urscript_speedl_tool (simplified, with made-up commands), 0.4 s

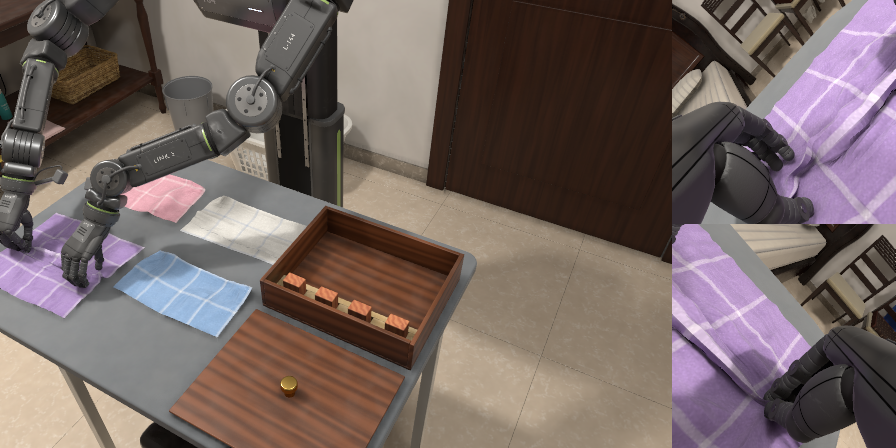R -637 836 878, 0 100 -2, -32 -2 -95, 0, tips 13 33 103, 18 41 105, 3 37 105, -10 38 102, -24 40 92. L -484 832 805, -3 100 -4, 60 5 80, 33, tips 12 -16 105, 18 -63 106, 3 -62 106, -11 -63 102, -23 -64 91. Base. Camera 848, 0 66 75, 100 0 0

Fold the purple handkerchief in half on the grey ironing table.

right: speedl(in_tool([0.000, 0.000, 0.000, 0.00, 0.00, 0.00]), a=5)
right: rq_move(255)
right: set_thumb([0.000, 0.000, 0.000])
right: set_index([0.000, 0.000, 0.000])
right: set_middle([0.000, 0.000, 0.000])
right: set_ring([0.000, 0.000, 0.000])
right: set_little([0.000, 0.000, 0.000])
left: speedl(in_tool([0.000, 0.002, 0.015, 0.00, 0.00, 0.00]), a=5)
left: rq_move(148)
left: set_thumb([0.000, 0.000, 0.000])
left: set_index([0.000, 0.000, 0.000])
left: set_middle([0.000, 0.000, 0.000])
left: set_ring([0.000, 0.000, 0.000])
left: set_little([0.000, 0.000, 0.000])
set_base([0.000, 0.000, 0.000])
